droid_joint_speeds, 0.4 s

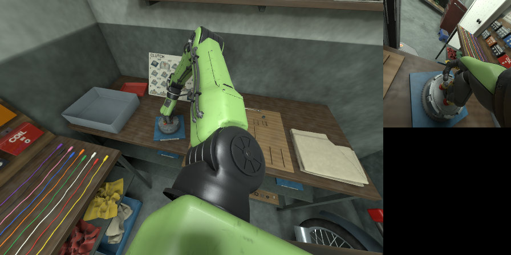R joints -62 116 74 55 46, 393 -473 95, 1 -4 -100, 20 98 -4, 0, tips 8 37 105, 28 56 108, 7 44 70, -10 41 62. Torso joints 765. Base. Head -66 52. Camera 81 -69 663, 25 -56 -79, -91 -41 0

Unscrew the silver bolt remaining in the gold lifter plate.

[0.00, 0.00, 0.00, 0.00, 0.00, 0.96, 0.027, -0.003, -0.002, -0.024, 0.007, -0.001, 0.000, 0.000, 0.000, 0.000, 0.000, 0.000, 0.000, 0.000, 0.000, 0.000, 0.00, 0.00]
